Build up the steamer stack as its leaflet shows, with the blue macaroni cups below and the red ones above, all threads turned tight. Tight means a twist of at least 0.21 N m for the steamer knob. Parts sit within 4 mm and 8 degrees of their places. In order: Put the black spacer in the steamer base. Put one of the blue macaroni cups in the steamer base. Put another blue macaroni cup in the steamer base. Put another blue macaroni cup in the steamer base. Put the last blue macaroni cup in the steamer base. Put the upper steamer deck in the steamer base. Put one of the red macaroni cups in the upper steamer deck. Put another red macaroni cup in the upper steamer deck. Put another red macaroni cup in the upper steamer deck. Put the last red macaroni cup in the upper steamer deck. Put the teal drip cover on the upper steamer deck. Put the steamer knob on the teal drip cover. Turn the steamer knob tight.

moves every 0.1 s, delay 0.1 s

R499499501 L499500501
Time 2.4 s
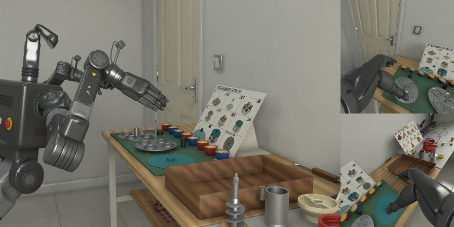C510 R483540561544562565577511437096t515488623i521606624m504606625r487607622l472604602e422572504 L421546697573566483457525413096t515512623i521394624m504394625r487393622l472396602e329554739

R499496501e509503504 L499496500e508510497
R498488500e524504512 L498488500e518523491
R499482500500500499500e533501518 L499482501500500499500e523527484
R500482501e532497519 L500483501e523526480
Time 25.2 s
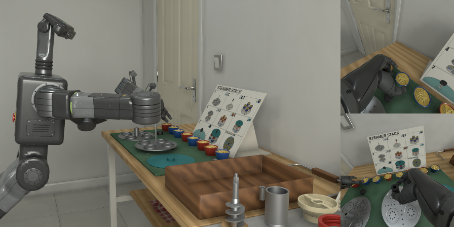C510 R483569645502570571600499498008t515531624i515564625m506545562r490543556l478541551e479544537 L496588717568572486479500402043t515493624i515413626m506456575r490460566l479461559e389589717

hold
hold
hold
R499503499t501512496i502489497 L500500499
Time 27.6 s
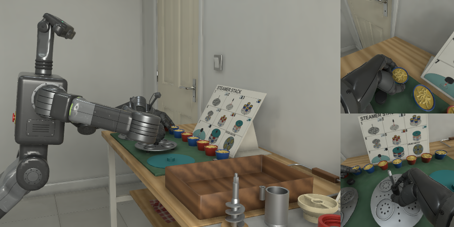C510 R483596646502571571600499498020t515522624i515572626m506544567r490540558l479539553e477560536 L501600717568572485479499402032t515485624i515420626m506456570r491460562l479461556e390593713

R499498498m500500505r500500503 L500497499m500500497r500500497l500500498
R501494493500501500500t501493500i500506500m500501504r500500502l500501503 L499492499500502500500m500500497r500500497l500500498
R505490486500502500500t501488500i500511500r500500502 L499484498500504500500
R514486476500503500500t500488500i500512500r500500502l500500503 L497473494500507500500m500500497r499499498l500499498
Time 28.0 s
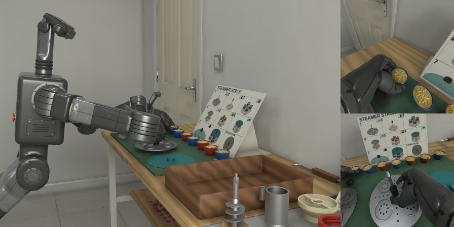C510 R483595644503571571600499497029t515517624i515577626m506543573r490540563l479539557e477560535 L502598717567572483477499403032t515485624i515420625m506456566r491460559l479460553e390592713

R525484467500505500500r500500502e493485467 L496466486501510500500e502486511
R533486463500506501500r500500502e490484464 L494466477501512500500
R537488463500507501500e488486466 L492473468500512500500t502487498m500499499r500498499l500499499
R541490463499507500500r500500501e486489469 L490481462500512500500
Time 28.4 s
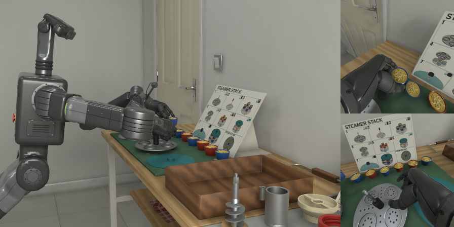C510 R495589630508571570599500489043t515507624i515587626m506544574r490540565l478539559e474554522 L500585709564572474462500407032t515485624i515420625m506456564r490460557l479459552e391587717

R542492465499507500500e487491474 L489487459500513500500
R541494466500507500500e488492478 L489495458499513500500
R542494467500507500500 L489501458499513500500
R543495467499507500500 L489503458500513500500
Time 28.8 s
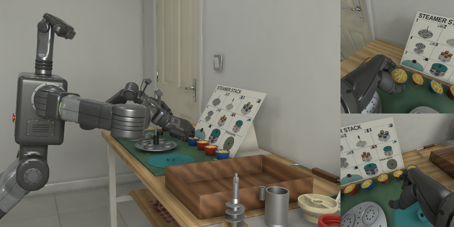C510 R515586614515571569598500479044t515507624i515587626m506544574r490540566l478539559e468550510 L495582690558572462446500416032t515485624i515420625m506455563r490458556l478459551e391587717

R543497468499507500500 L490506458500513500500
R544498468500507500500 L490510458500513500500
R543499470500506500500e498496497 L490512461500512500500
R538501475500506500500e500496499 L491512467499511500500
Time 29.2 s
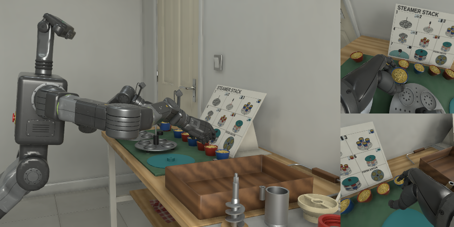C510 R534586600521572566595501469044t515507624i515587626m506544574r490540566l478539559e465549505 L491585672550573452431500428032t515485624i515420625m506455563r490458556l478459551e392591714

R531502480500505500500 L493511473499509499500
R520504487499504500500 L494509483500506500500
R512502494 L496505490500504500500
R505500498
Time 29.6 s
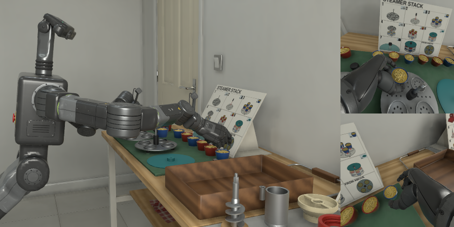C510 R547587592525572565593501463044t515507624i515587626m506544574r490540566l478539559e466548506 L488590661544572447423500436032t515485624i515420625m506455563r490458556l478459551e391595711

L498500499
hold
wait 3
R498499501 L499499502
R498499502
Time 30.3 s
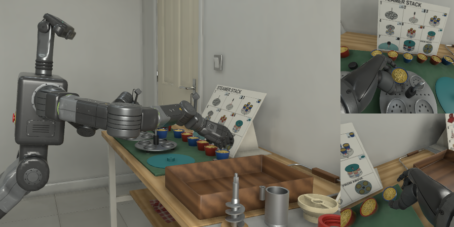C510 R548587592525572564593501463044t515507624i515587626m506544574r490540566l478539559e466548506 L488591660543572446422500437032t515485624i515420625m506455563r490458556l478459551e391595711

hold
hold
hold
R500502503 L499501501
R501508507 L498504501
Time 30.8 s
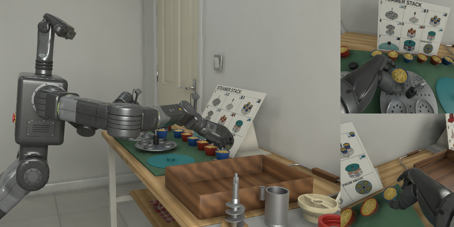C510 R548588592525572564593501463044t515507624i515587626m506544574r490540566l478539559e466548506 L488591661543572446422500437032t515485624i515420625m506455563r490458556l478459551e390595711

R502515511 L498507501
R504519513500501499500 L499508501e495501502
R503519513 L499507501
R502515511t500503500i500498500 L499504500t500490499i501510499r500499499
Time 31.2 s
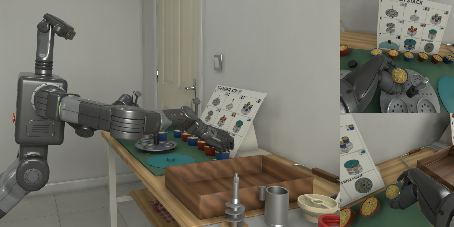C510 R549594596526572564593500463044t515507624i515587626m506544574r490540566l478539559e468552510 L488594661543572446422500437032t515485624i515420625m506455563r490458556l478459551e389596711

R501509507t500509500i500492500 L498502500t500497500i500503500r500499500
R500505504t500511500i500489500 Lt500501500i500499500r500501500
Rt500503500i500497500 Lt500501500i500499500r500501500
R499500501t501505500i501495500m500500498r500501498l501500498 Lt500502500i500498500
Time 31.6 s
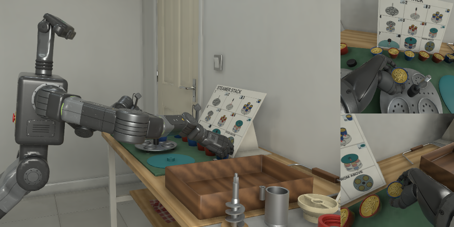C510 R550599600526572564593500462034t515513624i515581626m506544574r490540566l478539559e470554514 L488596661543572446422500437034t515486624i515419626m506455563r490458556l478458551e388596711

Rt501510499i501490499m500500497r500500497 Lt500502500i500498500
Ri501489499m500500497r500500497l501500497 Lt500506500i500495500m500500502r500500502l500501501
Rt500513498i500486498m500500497r500500497 Lm500501505r500501504l501502503
Ri501486498m500500497r500500497l500500498 Lm500502507l500502505
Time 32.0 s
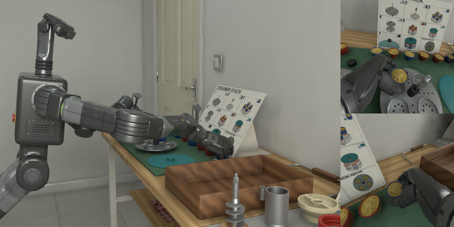C510 R550600600526572564593500462032t515515624i516580626m506544571r490540563l479539557e470555514 L488596661543572446422500437039t515489624i515415626m506455563r490458557l478459551e388596711

R499497500m500500497r500500497l500500498 Lm500501507r500501506
R499491501500499500500t501513499m500500497r500500497l500501498 L497496503500499500500t500501500m500500506l500500502
R497483502500497500500m500500497r500501497l500501498 L494491507500498500500r500500504l501500502
R491471506500494500500e500484496 L490485513500496500500
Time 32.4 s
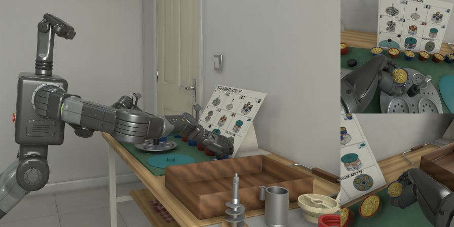C510 R550599600526572564593500463032t515514624i515580625m506544567r490540560l479540554e470554514 L487595661543572446422499437044t515493624i515413626m506457572r490460563l478461556e388596711

R483463512500492500500t501514498m500500497r500501498l500501498 L488481518500494500500r500500502l500500502
R474465519500491500500 L490478524500494499500l500500502
R466473525500490500500 L493478527500493499500
R463483528500490500500m500501499r499501499l500501499 L498481529500493500500
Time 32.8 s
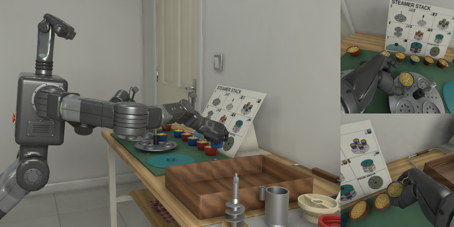C510 R543586605518572567596500473032t515514624i515580625m506544564r490541557l478541552e469548512 L484588669548572450428500431044t515494624i515413626m506456574r490460566l479461559e386593715

R461491529500490500500e503496505 L503485529500493500500
R460496530500491500500e504497507 L509489530500493500500
R459499531500490500500e505500509 L513492529500493500500
R459504530500490500500e506504512 L517497528500493500500
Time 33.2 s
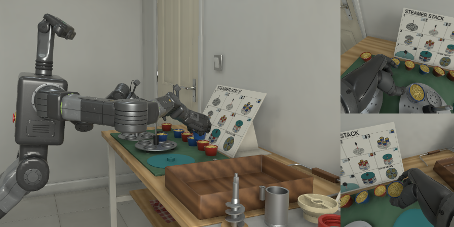C510 R527581618509572569599500487033t515515624i515580625m506545563r490542556l478542551e470546513 L485581682553572455435500424044t515494624i515413626m506456574r490460566l479461559e385589718

R461507529500490500500e506506512 L519502526501493500500
R461509529500490500500e507506516 L521505524501493500500
R463511528500491500500e507508516 L521508522500493500500
R468512524500492500500e506509515 L518510517500494499500
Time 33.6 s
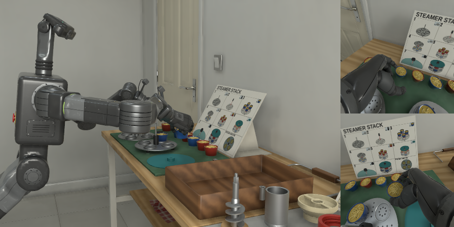C510 R509584631499572569600500502033t515515624i515580625m506545563r490542556l478542551e473548519 L494582694557573461444500417044t515493624i515413626m506456574r490460566l479461559e389588718

R473511519501493500500e504509513 L514510514500494499500
R481509512501495500500 L509507509
R488505507500497500500 L505504504501498500500
R494502503500498500500
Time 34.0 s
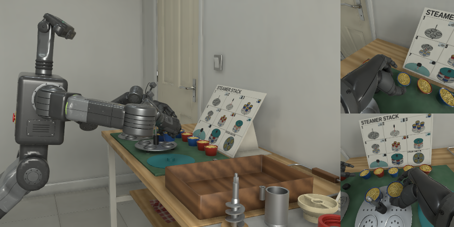C510 R497590639492572569599500512033t515514624i515580625m506545563r490542556l478542551e475552524 L501587700560572465450500413044t515493624i515413626m506456574r490460566l479461559e392588716

L499500500
L499499500
L499499500
hold
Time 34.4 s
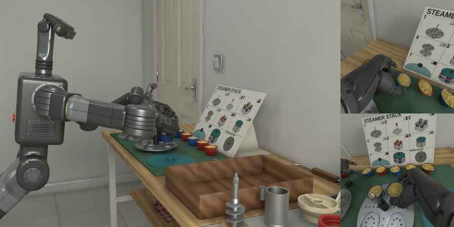C510 R496591640490572569599500514033t515514624i515580625m506545563r490542556l478542551e475553525 L502587701560572466451500413044t515493624i515413626m506456574r490460566l479461559e392588716

hold
R500498499 L499499499
hold
R500499499
L499498499
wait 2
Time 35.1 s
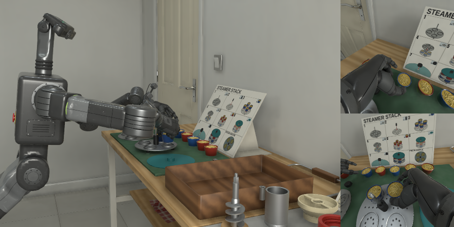C510 R496591640491572569599500514033t515514624i515580625m506545563r490542556l478542551e475553524 L502587701560572466451500413044t515493624i515413626m506456574r490460566l479461559e392588715

R499501500t502514498r500501499 L501503499
R499504501 L504509497
R499508501 L508517495499499500500
R499509500 L511520494
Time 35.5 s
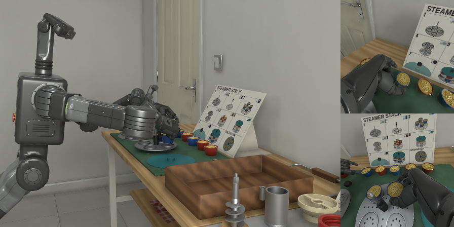C510 R496592640491572569599500514033t515515624i515580625m506545563r490543556l478542551e475554525 L503590700560572466451500413044t515493624i515413626m506456574r490460566l479461559e392589715

R499507500 L511519494e504505493
R499504500t501510499i500490499 L508516495t500497500i500502500
R499502500t500504500i500497500 L505510496t500492500i500508500
Rt500499500i500501500 L502506498t500489500i500511500
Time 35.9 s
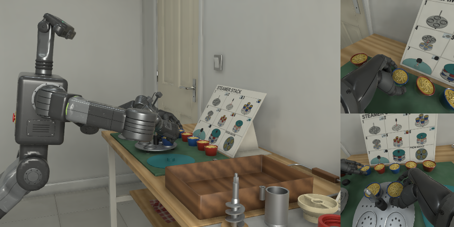C510 R496595640490572569599500514033t515514624i515580625m506545563r490543556l478542551e475556525 L508599698560572466451500413042t515492624i515414626m506456574r490460566l479461559e394592711

Rt500499500i501501500 Lt500498500i500502500
Rt500498500i500502500 Lt501496500i501504500m500500499r500500498l500500499
Rt500498500i500502500 Lt501491499i501509499m500500497r500500497l501500497
Rt500494500i500505500m500500502r500499502l500499501 Lt501489499i501511499
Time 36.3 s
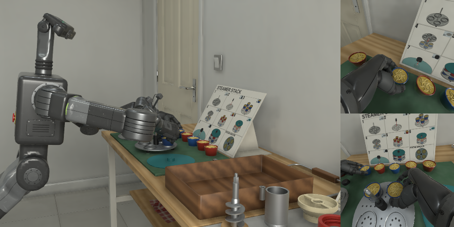C510 R496596640490572569599500514037t515512624i515582625m506545563r490543556l478542551e475556525 L508600697561572466452500413034t515487624i515419626m506456573r490460565l479461559e394592710

Rm500499506l500500503 Lt500487498i501514498m500500497r500500497l501499497
Rm500498507r500500505l500499504 Lt500487498m500500497r500500497
R499499499m500499507r500499504l501498506 L499497499m500500497l500500498
R499496496500502500500m500500505r500499506 L497492498m500500497r499500497l500500498
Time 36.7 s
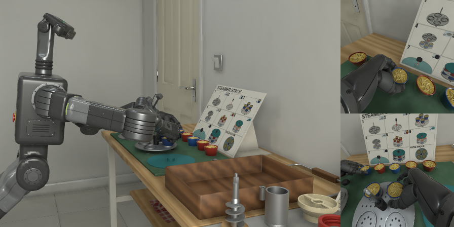C510 R496596640490572569599500514043t515507624i515587625m506543569r490542560l478541554e475556525 L508600697560572466452500413032t515485624i515420625m506456569r491460561l479460555e394593710

R500491492499504500500r500499505l500500502 L494484495500502499500
R502484486499507500500m500500502r500499503l500500502 L484476488500503499500t501486499m500500497r500499497l500499498
R504478482499509500500r500500502e498487490 L473472480500504500500
R509474483499510500500e499484493 L465474474500505500500t502486499m500500497r500499498l500499498
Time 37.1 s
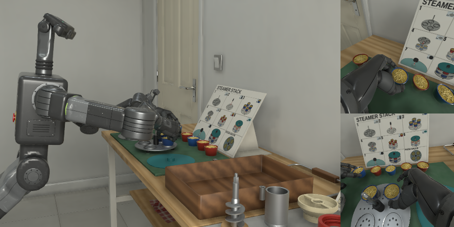C510 R498591636496573569600500506044t515506624i515587625m506543574r490540565l478540559e474555523 L504593694560572464449500414033t514486624i515420625m506456565r490459558l479459553e394592712

R514474488499511500500r500500501l501499501e502484500 L462478470500505500500
R519480501499511500500e506490513 L461483468500505501500m500499498r499499499l500499499e491501506
R524486512499512500500 L461487466500505501500e491501504
R524493520499512500500 L462491465500505500500e493503501
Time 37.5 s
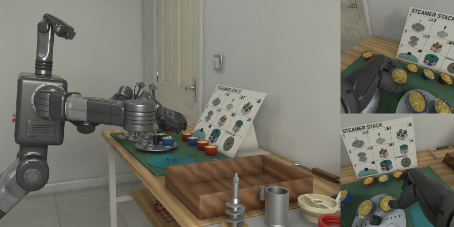C510 R505582633507573568599500489044t515506624i515587625m506543574r490540566l479539560e475549523 L487584680557572461443500418033t515486625i515420625m506456563r490459557l478458551e389592715

R522500524499511500500 L462495463500505500500r500498499e495506497
R521505525499511500500 L465500462500505500500e498509493
R519508524499511500500 L469505461499505501500e500511490
R516511520499510500500 L480512464499505501500e501513488
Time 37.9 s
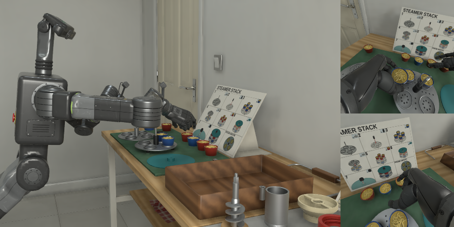C510 R516583644518575564596501473044t515506624i515587625m506543574r490540566l479539560e480548539 L472583664555572457437501422033t515486625i515420625m506455562r490457556l478458551e387594714

R513509515499508499500 L490517471500504500500e500512488
R509507510499506499500 L498515481500503500500
R505504506500504500500 L501510490
R502501502 L501505496500501500500
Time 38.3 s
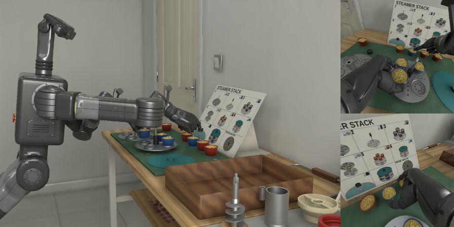C510 R522587650525575561593500462044t515506624i515587625m506543574r490540566l479539560e481551551 L468590653552572454434500425033t515486625i515420625m506455562r490457556l478458551e387599709

hold
hold
hold
R500504502 L500501500
R501509505 L500504500
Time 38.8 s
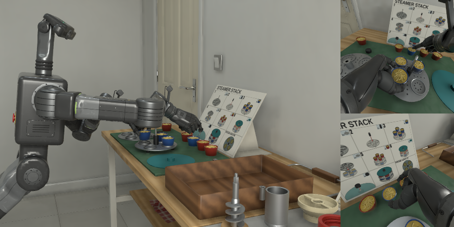C510 R522587650525575561592500462044t515506624i515587625m506543574r490540566l479539560e481551552 L468591653552572453433500426033t515486625i515420625m506455562r490457556l478458551e386600708

R503516510 L499508500
R504521512 L499509500
R504520512500500499500 L500507500
R503516509t500502500i500497500e498506511 L499504500t501490499i501510499
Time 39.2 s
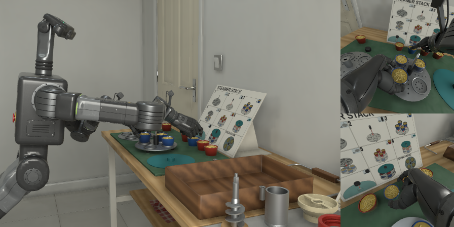C510 R524594654525575561592500462044t515506624i515587625m506543574r490540566l479539560e480555556 L469594653552572453433500426033t515486625i515420625m506455562r490457556l478458551e384601708

R502510506t500508500i500491500 L499502500t500496500i500503500
R501505503t500511500i500489500 Lt500501500i500499500
R500502501t500510500i500495500 L499500499t500501500i500499500
Rt500500499 Lt500501500i500498500
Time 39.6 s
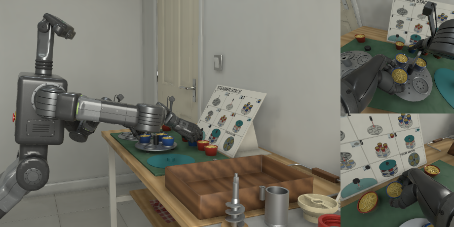C510 R525600657526575561592500461034t515512625i515580625m506543574r490540566l479539560e480557560 L469596653552572453433500426035t515487625i515419625m506455562r490457556l478458551e382602708

Rt501504499i501492499m500500498r500500498l500500498 Lt500502500i500498500
Rt500509499i501487498m500500497r500500497 Lt500506500i500495500m500500502r500501501l500501501
Rt500511500m500500497r500500497l501500497 Lm500501506r500501502
Rt500514499i501486499m500500497r500500497 Lm500502507r500502506l501502505
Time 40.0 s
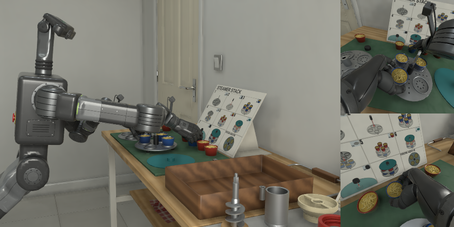C510 R525600657526575561592500462033t515512624i515578625m506543572r490540564l479539558e480557560 L469596653552572453433500426041t515491625i515415625m506455564r490457556l478459551e382602708

R498498500m500500497r500500497l501501497 L499498500m500501507r500501504l500501503
R498492499500499500500m500500497r500500497 L496494503m500500505r500501506l501501505
R497483498500498500500i501486498m500500497r500500497l500500498 L492490509m500499504r500501505l501501504
R492469492500496500500m500500497r500501497l500500498 L486484518501499501500r500501503l501501504
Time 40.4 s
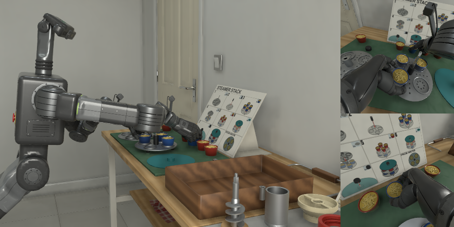C510 R525598657525575561593500463033t515513624i515578626m506543568r490540560l479540555e480557560 L468595654552572453433500426044t515494625i515413625m506457572r490459563l479461557e382601709

R483460485500494500500e503479477 L481480527t500499500i500503500r500500502l500500502
R474462478500494500500m500500497r500501498l500501498e502479470 L480480533501499501500t500493500i500509500
R466470473500493500500e500485466 L481484537501498501500t500490500i500512500
R461479470500493500500e497490464 L483487540t500490500i500505500e464475528
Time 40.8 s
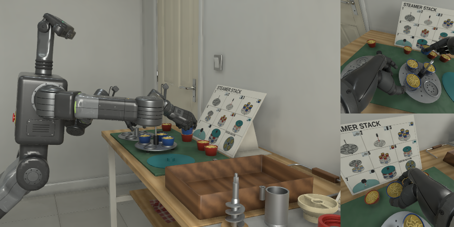C510 R516583650520575563595500470033t515513624i515578625m507543564r490541558l479540552e481549550 L460587667552573455435500424037t515490625i515419625m506456574r490460566l479461560e375595717

R459486469500493500500m500501499r499501499l500501499e495493464 L485490542501499501500t500493500i500504500
R456493470500493500500e493497467 L486492543501499501500t500499500i500505500
R454501471500493500500e493501468 L487495544501498501500i500502500
R454509475500493501500m500501500r500502499e493506474 L488497544501498501500t500499500i500501500
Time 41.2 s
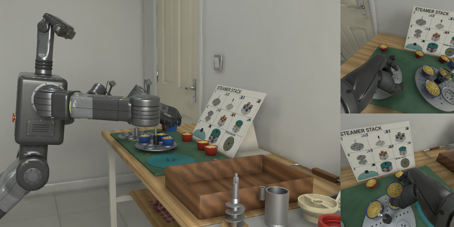C510 R497578637514575565598499480033t515513624i515578625m506544563r490542557l478541551e479546535 L454583686551574457436500423027t515483625i515426625m506456574r490460566l479461560e358583728

R456516480499493501500e494510481 L490500543501499501500t500493499i500505499m500500499r500500499l500500499
R464520490500493500500e496512492 L492502538501499501500t500498500i500501500m500500501r500501500l501500500
R473523498500495500500 L494504530i500499500m500500501r500500501
R484519503500497501500 L496505520501499500500r500500501l500500501
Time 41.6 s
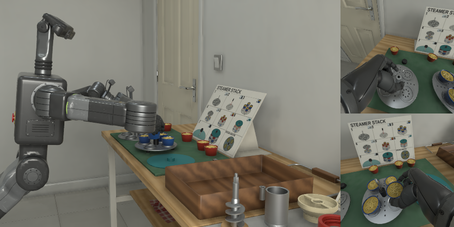C510 R480586631507575566600499490034t515513624i515578625m506545563r490543556l478541551e476550527 L450584704551576459438500422022t515479624i515428625m506456574r490460566l479461559e340569733

R492512504500498501500 L498504512501499500500
R497505502 L499502505
R499501500500499500500
hold
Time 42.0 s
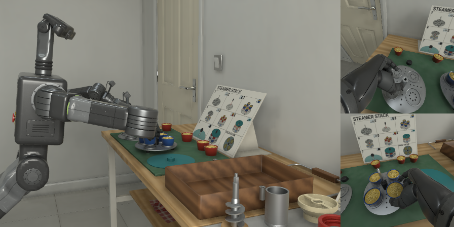C510 R477591632505575566600500493034t515513624i515578625m506545563r490543556l478541551e477554529 L449586708551576460438500421025t515481625i515426625m506456574r490460566l478461560e335563734

hold
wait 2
L500499499
L500499498
hold
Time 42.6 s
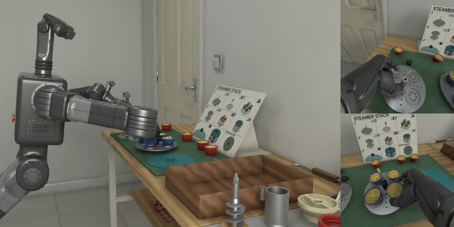C510 R477591632505575565600500493034t515513624i515578625m506545563r490543556l478541551e477554529 L449586708551576460438500421025t515481625i515426625m506456574r490460566l478461560e335563733

L500499499
hold
R500499499
R501500498t502521497i503479496 L501501498
R501503498t502527495i503474494 L503506496
R501506499i503474494 L506512494
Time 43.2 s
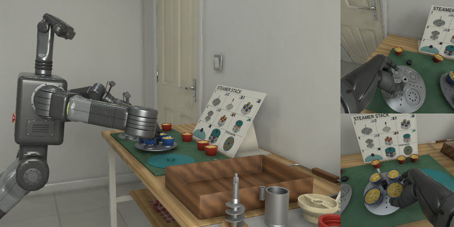C510 R477591632505575565600500493033t515513624i515578625m506545563r490543556l478541551e476554529 L449586708551576460438500421025t515481625i515426625m506456574r490460566l478461560e336564733

R502508499t503528494i503473493 L509518491
R502508499 L509521490
R501505499 L508518492
R499503499t501514498i501486498 L506513494t500493499i500505500
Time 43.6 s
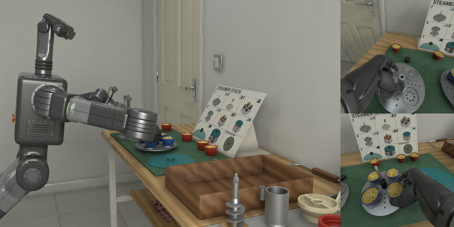C510 R478595632505575565600500493033t515514624i515578625m506545563r490543556l478541551e476557528 L453594705551576460438500421025t515481625i515426625m506456574r490460566l478461560e340574731

Rt499500500i500501500 L504508496t500487499i500510500
Rt499499500 L502504498t500487500i500511500
R500499499i500502500 Lt500498500i500504500
Rt500499500i500502500 Lt501496498i501505498m500500499r500500499l500500499
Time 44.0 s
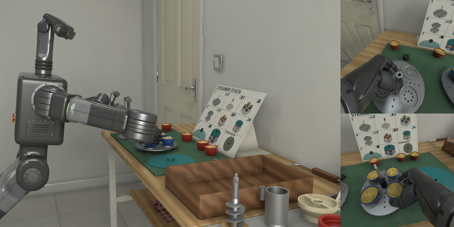C510 R478596632505575566600500493036t515511624i515579625m506545563r490543556l478541551e476557528 L455599704551576460438500421010t515471624i515435625m506456574r490460566l478461560e342579729

Rt500498500i500502500 L500499499t501486495i502513495m500500497r500500497l501500497
Rt500494500i500507500m500499504r500498503l500500502 Lt502477492i503521492
Rm500499506r500499503l500499503 Lm500500497r500500497l501499497
Rt500498500m500500506r500498506l501498506 Lt503477492i504521492m500500497r500500497l501500497
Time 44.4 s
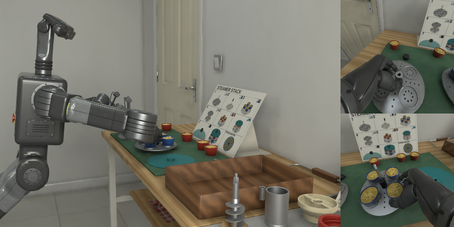C510 R478596632505575566600500493040t515508624i515583625m506545564r490543557l478541552e476557528 L455599703551576460438500421008t515469623i515437624m506456572r490460564l479461558e342579729

R499496496m500500506r500499504 L499494499m500500497r500500497l500500498
R499492491500501500500m500499505l500500503e499492494 L500487499m500500497r500500497l500500498
R501484483501503500500m500499504r500500502l500500502e496488486 L502475495m500500497r500500497l500500498
R504475473501504500500r500500502l500500502e491485475 L504462489
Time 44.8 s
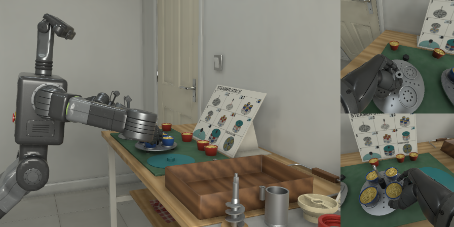C510 R478594631505575565600500493044t515506624i515587625m506544572r490541562l479539557e476556527 L455597703551576460438500421007t514469624i517437624m506456568r490460560l479461555e343579730

R511470467501505500500r500500502e487481467 L507455481m500500497r500499498l500499498
R521471467501505500500r500500502e483481465 L511456473500500500500
R531476472501505500500e483485468 L515460467t505478492m500500497r500499498
R540483478501506500500r500499501e486490476 L517464464
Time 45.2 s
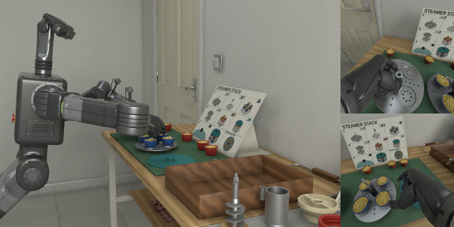C510 R483583618510574566599500485044t515506624i515587625m506543574r490541565l478539559e470548513 L458580696551576460438500421007t514468624i517437624m506456565r490459558l479460552e357579731

R546491484501506500500e491495487 L518469462m500499498r499499499l500499499
R549496490501505499500e496498494 L519472459
R549502495500506499500e503501504 L519477457500499500500
R549505498501506499500e506503509 L520480455r500498499
